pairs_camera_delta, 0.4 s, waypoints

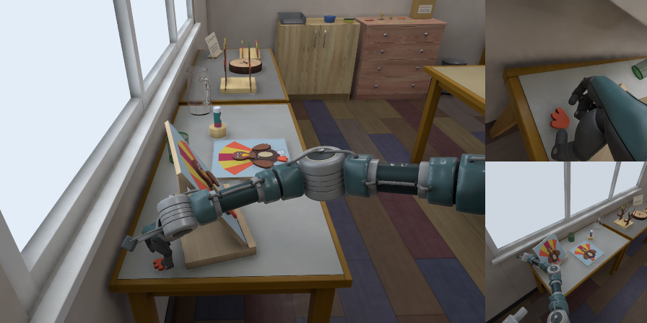R -207 243 881, 2 86 52, -64 -39 66, 28, tips 16 17 106, 16 76 108, 6 44 74, -10 40 66, -22 39 59. Base. Camera 685, -1 -86 -51

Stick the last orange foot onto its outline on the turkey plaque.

position x=-1 y=-2 z=+3 rotation rx=+0.0 ry=+0.0 rz=+0.1 grip=-1 thumb thumb_x=+0 thumb_y=+0 thumb_z=+1 index index_x=+0 index_y=-1 index_z=+0 middle middle_x=+0 middle_y=+0 middle_z=+0 ring ring_x=+0 ring_y=+0 ring_z=+0 little little_x=+0 little_y=+0 little_z=+0 | base forward=+0 left=+0 turn_left=+0.0
